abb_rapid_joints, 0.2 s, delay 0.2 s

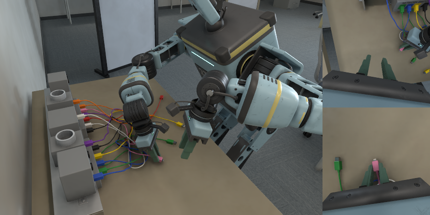R joints 108 -16 -90 53 98 -81 -77, 457 183 26, -27 19 -94, 58 81 0, 16. L joints 151 80 -107 125 95 -82 25, 443 359 199, 27 -11 -96, -34 -94 1, 32. Torso joints 363. Base. Camera 720 829 680, -34 -78 -53, -91 40 0
T_ROB_R: MoveAbsJ [108.5,-15.7,-89.8,53.3,97.7,-81.4,-77.1], vmax, fine, tool0;
T_ROB_R: g_MoveTo 15.7;
T_ROB_L: MoveAbsJ [150.8,79.9,-107.1,124.9,94.9,-82.1,25.2], vmax, fine, tool0;
T_ROB_L: g_MoveTo 31.7;
Set_torso [362.7];
Set_base [0.0,0.0,0.0];

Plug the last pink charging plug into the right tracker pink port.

T_ROB_R: MoveAbsJ [113.8,-6.5,-87.1,65.6,101.0,-81.0,-63.3], vmax, fine, tool0;
T_ROB_R: g_MoveTo 7.7;
T_ROB_L: MoveAbsJ [150.8,79.9,-107.1,125.0,94.9,-82.1,25.3], vmax, fine, tool0;
Set_base [0.1,0.0,0.0];
